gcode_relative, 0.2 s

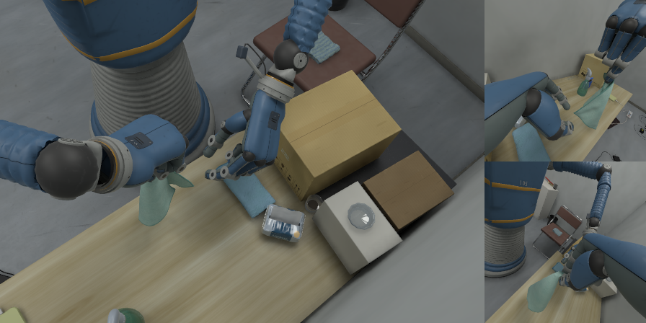R 661 -290 1084, 1 1 -100, -23 97 1, 0, tips 27 65 199, 31 89 201, 11 72 101, -19 69 90. L 675 -139 959, -28 -63 -72, -91 41 0, 18, tips 27 -44 198, 38 -106 200, 2 -70 120, -18 -65 107. Camera 1036 -416 1915, -30 32 -90, 61 79 7

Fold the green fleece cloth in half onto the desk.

T1 G91 G1 X-0.2 Y-1.0 Z0.3 A-0.5 B0.0 C8.1 S0.0
T2 G91 G1 X3.4 Y-6.2 Z-3.1 A-0.1 B0.2 C-2.9 S18.8
